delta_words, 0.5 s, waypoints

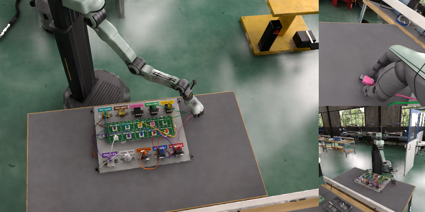R 403 1935 1035, 13 98 11, 65 0 -76, 16, tips 19 32 149, 20 80 150, 8 53 90, -13 48 80. Base. Camera 2754, 7 87 48, 100 -8 0

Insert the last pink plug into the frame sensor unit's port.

R right 0 ccw 1 close 9t500507500i500494500m500500500r500500500
